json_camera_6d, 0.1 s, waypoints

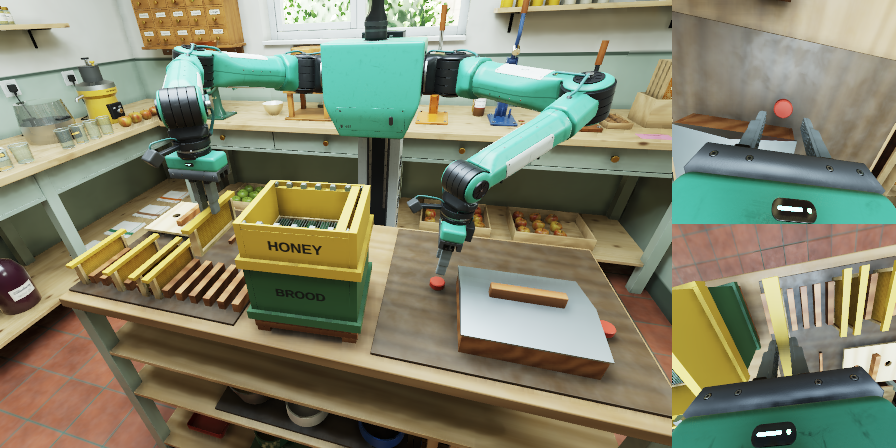R -274 -37 724, 4 85 52, -97 -10 24, 17. L 248 88 786, -6 83 55, 27 -52 81, 52. Camera 587, -4 -85 -52
{"right": {"position": [-0.274, -0.037, 0.724], "rotation": [-0.257, 0.516, -0.817, -0.966, -0.103, 0.239], "gripper": 0.017}, "left": {"position": [0.248, 0.088, 0.786], "rotation": [-0.961, -0.196, 0.195, 0.270, -0.516, 0.813], "gripper": 0.052}}

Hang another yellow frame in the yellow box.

{"right": {"position": [-0.222, -0.100, 0.664], "rotation": [-0.271, 0.510, -0.816, -0.962, -0.110, 0.251], "gripper": 0.000}, "left": {"position": [0.248, 0.088, 0.786], "rotation": [-0.962, -0.196, 0.190, 0.266, -0.516, 0.814], "gripper": 0.052}}
